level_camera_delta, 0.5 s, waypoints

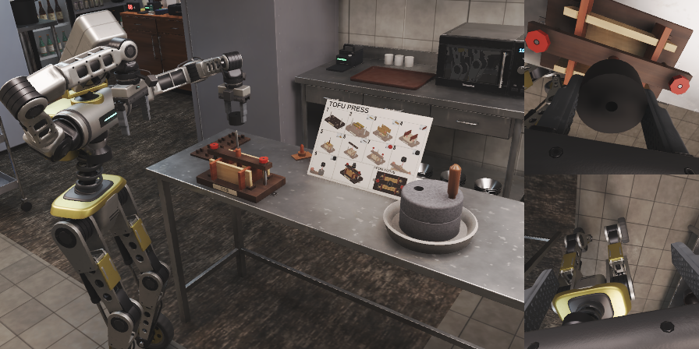R -387 501 1365, 0 100 0, -28 0 -96, 110. L -132 648 1765, 0 100 0, 83 0 -55, 54. Base. Camera 1760, -3 45 89, 100 6 0

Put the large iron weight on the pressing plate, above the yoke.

R500499500 L495508485500500500490 B500500500
